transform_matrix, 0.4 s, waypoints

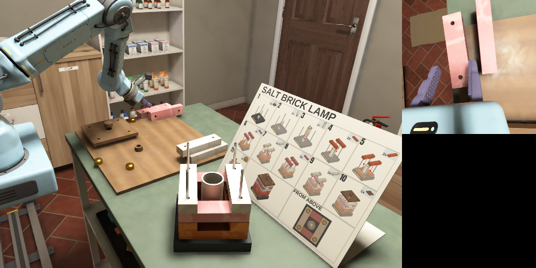R 604 241 71, 72 5 -69, 7 -100 1, 49. Base. Camera 119 -842 544, 51 73 -46, 83 -56 2
matrix: 0.691 0.070 0.720 0.604 0.054 -0.998 0.046 0.241 0.721 0.007 -0.693 0.071; gripper: 0.049
base: 0.000 0.000 0.000

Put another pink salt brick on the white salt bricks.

matrix: 0.695 0.072 0.716 0.603 0.051 -0.997 0.051 0.242 0.718 0.001 -0.697 0.031
